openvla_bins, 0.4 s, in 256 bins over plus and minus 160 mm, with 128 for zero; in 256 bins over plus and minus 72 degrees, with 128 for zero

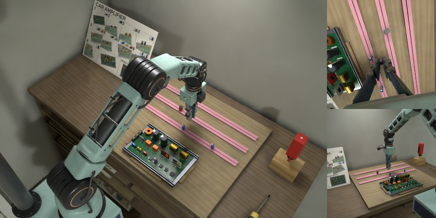R 116 27 1382, 1 63 77, 64 -60 48, 11. Base. Camera 1170, 0 -64 -77

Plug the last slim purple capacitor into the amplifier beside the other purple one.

92 162 73 127 128 128 0 128 128 128
